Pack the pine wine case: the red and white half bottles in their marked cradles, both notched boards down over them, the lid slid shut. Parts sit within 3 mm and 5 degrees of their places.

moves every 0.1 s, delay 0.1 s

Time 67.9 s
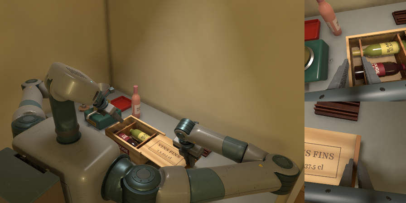C530 R551698448521594525575501434013e602635377 L458687522537582544576500435039e350637512

hold
hold
hold
R491498506
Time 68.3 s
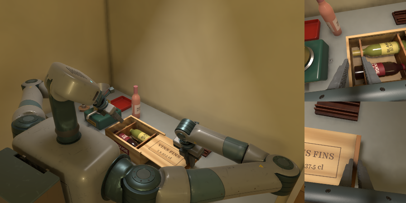C530 R551698448521594525575501434013e602635377 L458687522537582544576500435039e350637512

R482497514500500500500
R471497525
R464498532
R459498536
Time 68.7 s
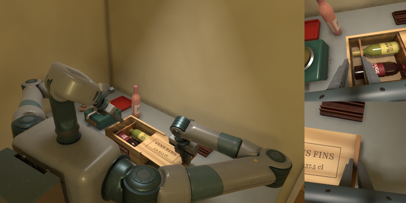C530 R544697455521595525575500434013e599635390 L458687522537582544576500435039e350637512

R456498538e474501563
R455498538
R455498539
R455498539
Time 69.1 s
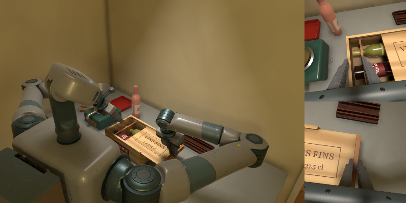C530 R527697469521595524575500434013e589636411 L458687522537582544576500435039e350638512

R455499539
R456499538
R459499535e463499543
R467498528
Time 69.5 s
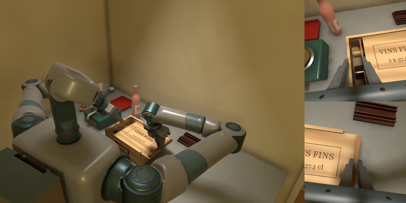C530 R514697481521595524575500434014e576637428 L457687522537582544576500435039e350638512

R476498520
R484499513
R490499508
R494499504
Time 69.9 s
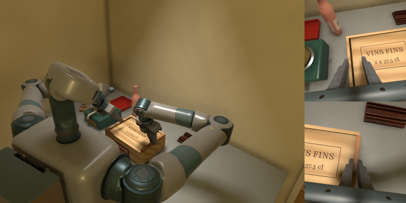C530 R507697487521595525575500434013e570636434 L457687522537582544576500435039e350637512

hold
hold
hold
R500499499
L500499499
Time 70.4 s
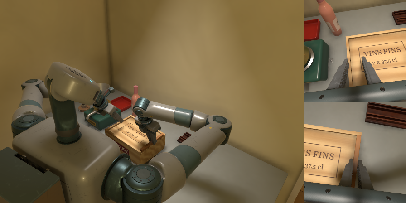C530 R507697487521595525575500434013e569636435 L457687522537582544576500435039e350637512

hold
hold
R499499499500500500519
hold
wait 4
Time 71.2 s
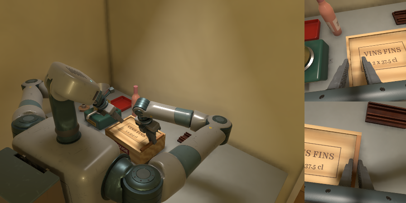C530 R506697487521595525575500434032e569636435 L457687522537582544576500435039e350637512

R501498498
R500492497
R498482497e499482502
R496470496e498465502 Le501502500
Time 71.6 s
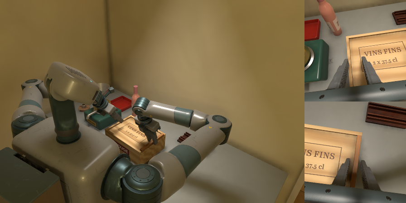C530 R506695487521595525575500434032e569634435 L457687522537582544576500435039e350637512

R494460495e498458502
R494454493e499459500
R495452492e497453498
R495452492e497451496
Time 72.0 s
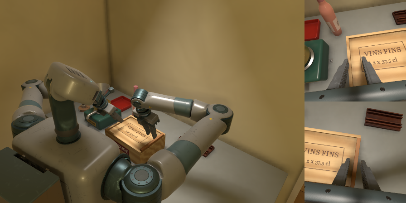C530 R504681485521594525575501434032e568620435 L457687522537582543576500435039e350638512

R496454493
R496462494
R497472495
R499484496
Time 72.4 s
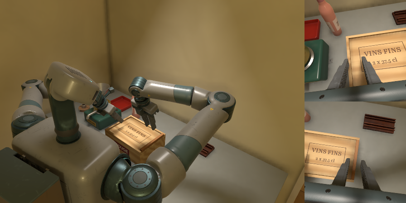C530 R503668484521595525575500434032e567608434 L457687522537582544576500435039e350638512

R500492498
hold
hold
hold
hold
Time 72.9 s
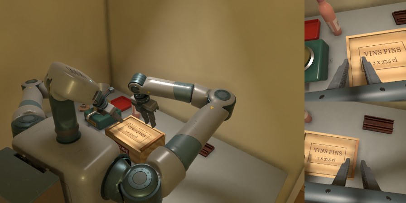C530 R503666483521595525575500434032e567606434 L457687522537582544576500435039e350638512

hold
R501499498
R502499498
hold
R501499498
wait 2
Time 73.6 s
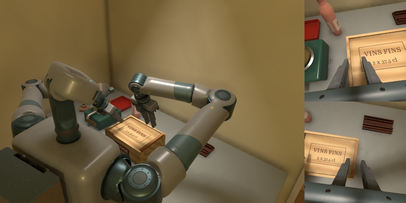C530 R503666483521595525575500434032e567606434 L457687522537582544576500435039e350638512

hold
hold
hold
hold
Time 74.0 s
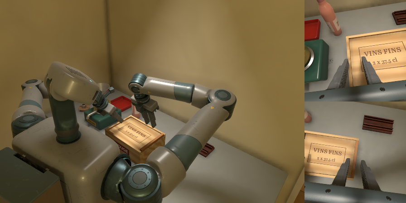C530 R503666483521595525575500434032e567606434 L457687522537582544576500435039e350638512

hold
hold
hold
hold
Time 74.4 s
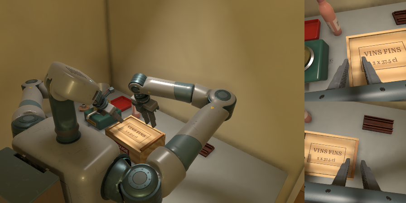C530 R503666483521595525575500434032e567606434 L457687522537582544576500435039e350638512

done
